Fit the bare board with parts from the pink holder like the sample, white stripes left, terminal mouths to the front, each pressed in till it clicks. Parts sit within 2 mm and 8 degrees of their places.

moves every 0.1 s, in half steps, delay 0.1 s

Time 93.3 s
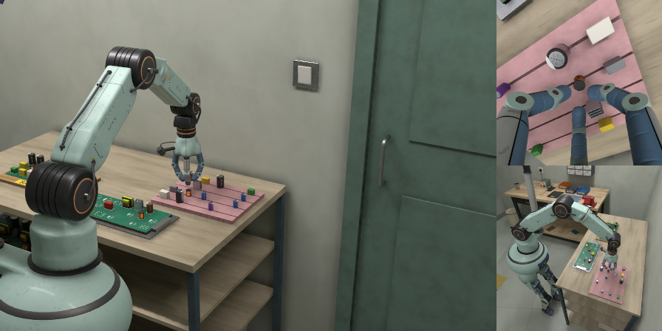C524 R451716700500600499497501600024t500480646i517510646m483510646e425605632

R500534500
R500532500500500500500
R500528500
R500520500
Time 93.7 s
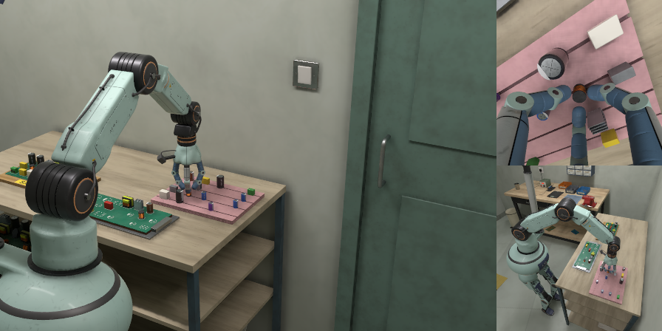C524 R451722700500600498497502600024t500480646i517510646m483510646e426608634

R500512500
hold
R500502500
Rt500504500i496498500m504498500
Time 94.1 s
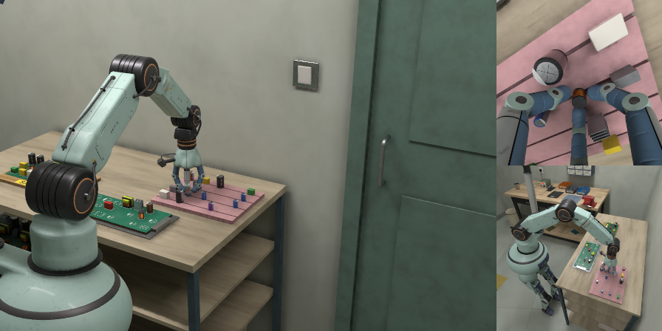C524 R451724700500600498497502600024t500480646i517510646m483510646e426610634

R500500500
Rt500504500i496497500m504498500
Rt500504500i496497500m504498500
Rt500500501i500499500m501500500
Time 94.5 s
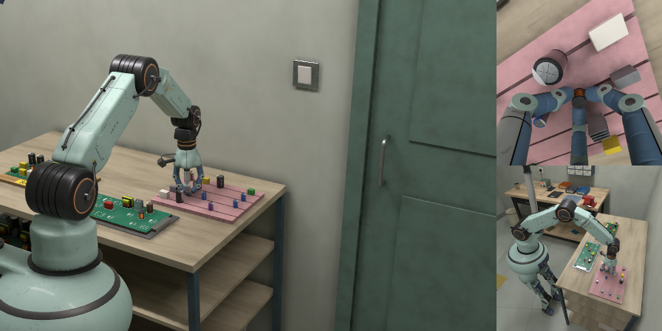C524 R451725700500600498497502600016t500484647i514508647m486508647e426610634

Rt500509496i488493493m512493493
Rt500518489i476487483m524486483
Rt500525484i469483475m530482475
R500498500
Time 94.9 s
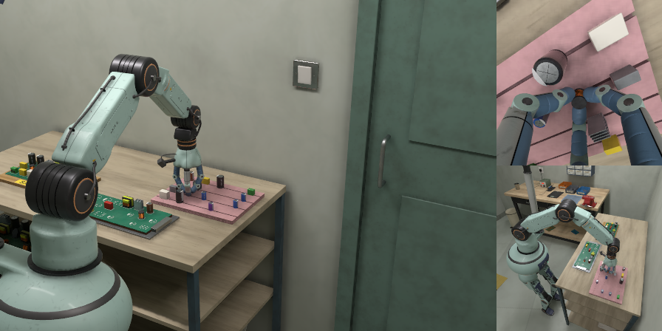C524 R451725700500600498497502600012t500487645i512507646m488507645e426610634

R500488500t500522486i471484477m529483477
R500474500
R500454500
R494438498
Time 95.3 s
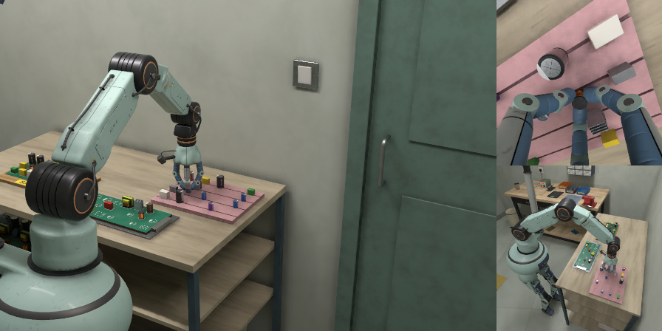C524 R451721700500600498497502600011t500487645i512507645m489507645e426608634

R466442490
R434456480
R413474476i470484477m527482478
R404486475
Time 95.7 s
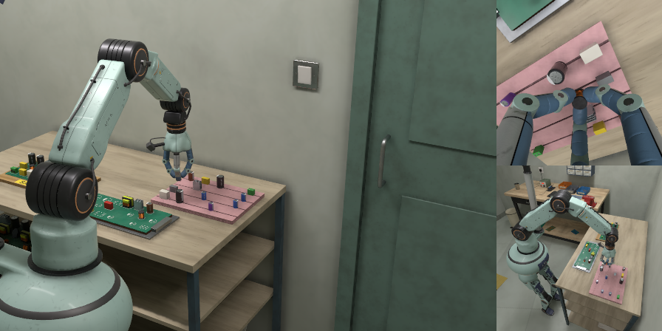C524 R439709696500600499497501600011t500487645i512507645m489507645e419596628

R403494472
R403498472
R402500474
R402500474
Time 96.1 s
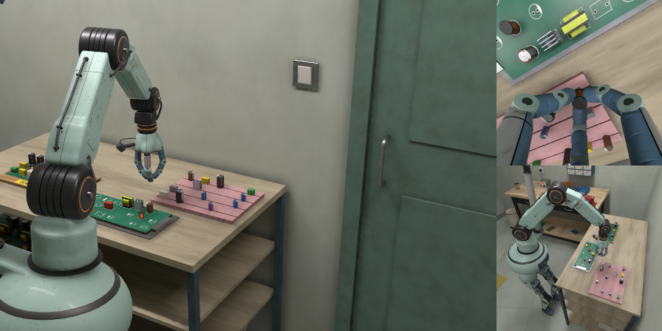C524 R417708690501600499497501600011t500487645i512506645m489507645e408589624

R402502474
R401504472502502501500i470485477m527481478
R403508472
R408510472
